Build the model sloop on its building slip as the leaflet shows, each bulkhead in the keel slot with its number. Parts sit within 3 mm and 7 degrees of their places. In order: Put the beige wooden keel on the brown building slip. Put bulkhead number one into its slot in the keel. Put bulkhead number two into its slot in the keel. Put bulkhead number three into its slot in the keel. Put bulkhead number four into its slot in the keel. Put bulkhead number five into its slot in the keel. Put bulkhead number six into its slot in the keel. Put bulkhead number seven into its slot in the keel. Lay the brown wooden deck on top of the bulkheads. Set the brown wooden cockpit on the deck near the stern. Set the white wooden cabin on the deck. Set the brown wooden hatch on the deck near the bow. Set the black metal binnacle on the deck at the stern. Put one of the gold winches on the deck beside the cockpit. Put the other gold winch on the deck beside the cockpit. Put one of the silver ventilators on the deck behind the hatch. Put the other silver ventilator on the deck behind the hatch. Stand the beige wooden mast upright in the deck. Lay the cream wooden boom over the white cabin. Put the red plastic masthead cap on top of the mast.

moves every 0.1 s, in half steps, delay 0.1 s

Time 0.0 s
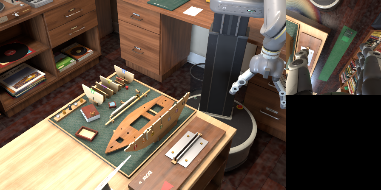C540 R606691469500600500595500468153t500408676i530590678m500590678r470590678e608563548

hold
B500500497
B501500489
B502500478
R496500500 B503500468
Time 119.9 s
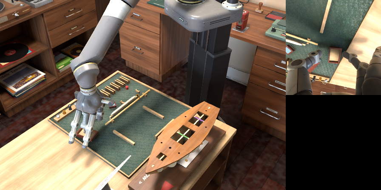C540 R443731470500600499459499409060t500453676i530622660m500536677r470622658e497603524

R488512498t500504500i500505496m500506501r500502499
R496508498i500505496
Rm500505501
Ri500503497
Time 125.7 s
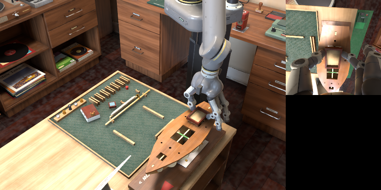C540 R554708465494600498577504437049t500463676i530595676m500535678r470595676e553563527

R508504500
R502504500498500492500
R494506500498500484500
R490506500498500486500
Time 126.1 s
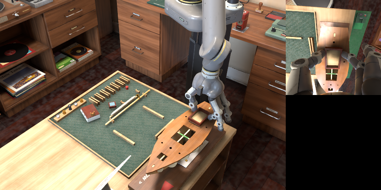C540 R555709465499600497577499437049t500463676i530595676m500535678r470595676e549563527

R492504498
R498504498500500500500
hold
hold
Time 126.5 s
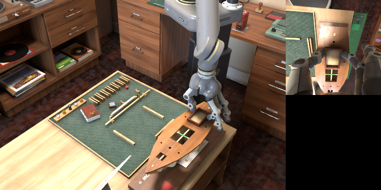C540 R554709465501600497578497437049t500463676i530595676m500535678r470595676e547563527

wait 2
R498502498t500506499m500490498
Rt500502500m500497500
Rt500499500m500501500
R498500500t500498500m500502500
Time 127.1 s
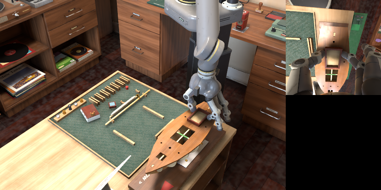C540 R554709465501600497577497437050t500462676i530595676m500536678r470595676e547563527

Rt500497500m500503500
R498494500t500496500m500504500
R498474500t500491500i500514492m500509500r500514493
R492456500500502500500i500517491r500520489
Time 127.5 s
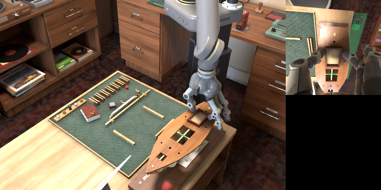C540 R554707465501600497577497437058t500459676i530595676m500540678r470595676e547561529

R462464511500512500500i500517490r500522486
R425482522502526500500i500516489r500516489
R395502529502540498500i500512491r500510492
R381516535500550498500i500509493r500506495
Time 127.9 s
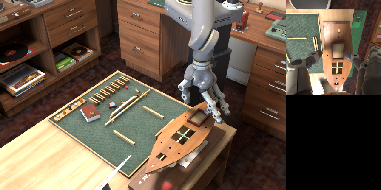C540 R544700469501600497568497427071t500452676i530618663m500546678r470620661e542557534

R377522538500556500500t500499500
R379524538502558500500i500502498r500502498
R379526536502556500500i500502498
R379528536500554500500i500503497
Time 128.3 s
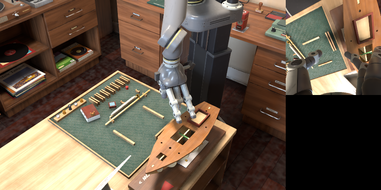C540 R517705477500600497531497405071t500452676i530622659m500546678r470624658e532558535

R379530538500556500500
R379528538500556500500
R379528536500554500500e464516499
R379528536500554500500i500504496
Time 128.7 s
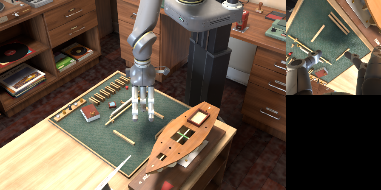C540 R491710486500600497489497401072t500452676i530622659m500546678r470624657e520563534

R381530537500556500500
R379532536500556500500
R379532536500554502500
R381534537500554502500
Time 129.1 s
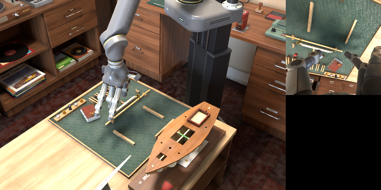C540 R465716495499600498448498414072t500452676i530622659m500546678r470624657e509572533

R381538537500556500500
R387540535500554500500
R411540527498542502500
R441536516498528502500
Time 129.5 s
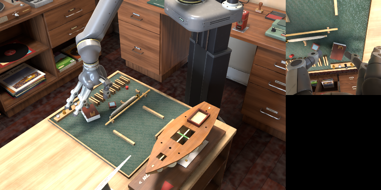C540 R440724503499600499418499442072t500452676i530622659m500546678r470624657e497584533

R470526507
R490514500
R498508498500500502500
R498506498
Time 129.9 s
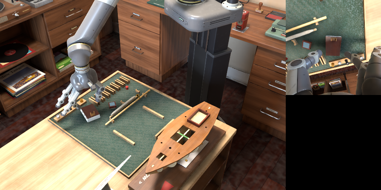C540 R435729505498600499414498450072t500452676i530622659m500546678r470624657e495588533

hold
R498504498
hold
hold
R498524498
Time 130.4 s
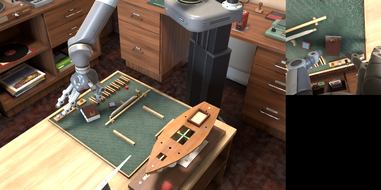C540 R435729505498600499414497450072t500452676i530622659m500546678r470624657e495588533

R496544498
R496552498
R496546498
R498534500498500500500
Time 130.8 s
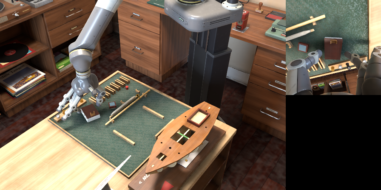C540 R435737504498600499414498450072t500452676i530622659m500546678r470624657e492595531

R498522498
hold
hold
hold
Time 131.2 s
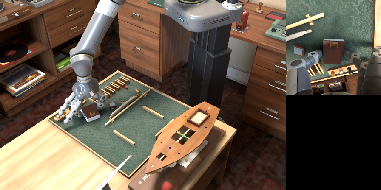C540 R435741504498600499414497450072t500452676i530622659m500546678r470624657e491596531

hold
R496506500t500504500i500503498m500496500
Rt500505500m500495500
Rt500505500m500495500
Rt500505500m500495500
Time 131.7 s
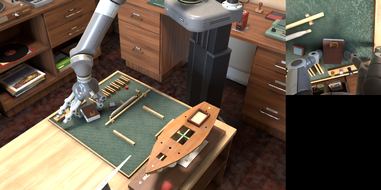C540 R435741504498600498414497450065t500455676i530624658m500543678r470624657e491597532

Rt500505500m500495500
Rt500505500m500494500
Rt500505500m500494500
Rt500502500m500497499
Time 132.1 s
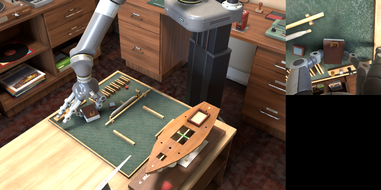C540 R435741504498600498414497450056t500459676i530625657m500538679r470624657e491597532

R498502498t500504499i500496503m500492498r500496503
R498498498t500507498i500493506m500488497r500493506
R498494500t500508498i500492506m500487497r500492506
R502488498500498500500t500509498i500492506r500492506
R526474487502488498500i500492506r500492506
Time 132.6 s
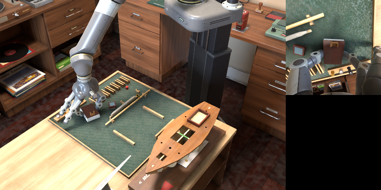C540 R435739504498600498414497450055t500460676i530617663m500537678r470617663e492595532

R555456474502474498500i500492505r500492505
R577442462502460500500t500508499i500492505r500492505
R589436459502450500500i500492505r500492505
R593438455502444498500i500492505r500492504e572424500
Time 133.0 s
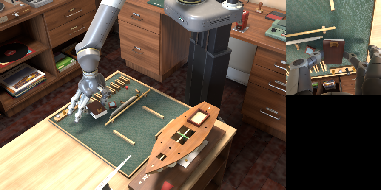C540 R448728498498600499427498431054t500460676i530607669m500537678r470607669e501581531

R593442451504444498500i500492504r500492504e574432500
R596448447504444500500i500492504r500493504e570442502
R598452443504444500500i500493503e568448502
R598458441504444498500r500495503e564458502
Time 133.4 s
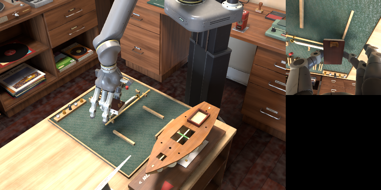C540 R470715487498600499463499407054t500460676i530598674m500537678r470598674e515570531

R598462437502444498500
R598470435502446500500
R598474433502446500500
R598480429502444500500
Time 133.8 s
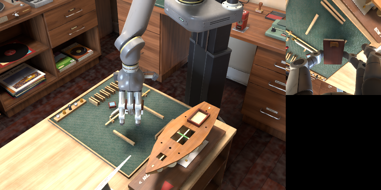C540 R492707474498600500505500400054t500460676i530595676m500537678r470595676e526566530

R596486425502444502500
R594492425502446502500
R594496425500446500500
R594498423500446500500
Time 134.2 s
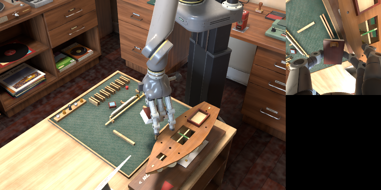C540 R513703457496600500546502411054t500460676i530595676m500537678r470594676e534569525

R590500425500448502500e549522473
R574504438500458502500e543520477
R551504455498472500500e530512487
R523504477498486500500e518504495
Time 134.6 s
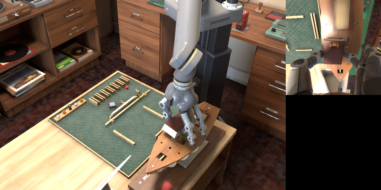C540 R531703442495600500574503433054t500460676i530595676m500537678r470594676e541575519

R506506492
R498506498
R496506500
R496504500
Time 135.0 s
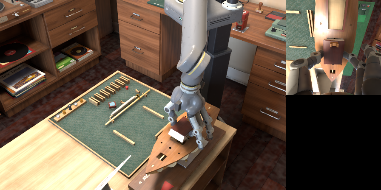C540 R533704440495600499577503436054t500460676i530595676m500537678r470594676e541576518

hold
hold
R498508498504500496500
R496514500508500494500
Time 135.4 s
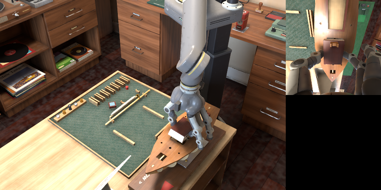C540 R533704441496600500577503436054t500460676i530595676m500537678r470594676e541577518

R496516498
R498514498
R506508500
R508504500500500498500
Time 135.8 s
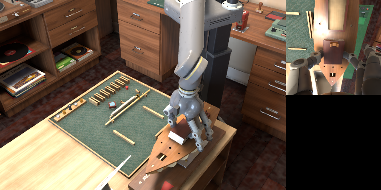C540 R534707441498600502577503436054t500460676i530595676m500537678r470594676e540579517

R502506498498500492500
R494508500498500486500
R490508500
R492506498500500496500
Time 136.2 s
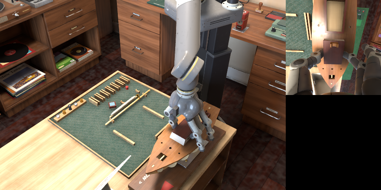C540 R534708441504600502577498436054t500460676i530595676m500537678r470594676e536580517

R500506498
hold
hold
hold
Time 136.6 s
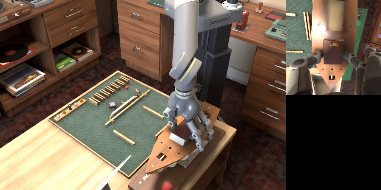C540 R534708441505600502577498436054t500460676i530595676m500537678r470594676e535580517

hold
hold
Rt500504499m500494499
R498500500t500499500m500499500
Rt500498500m500501500
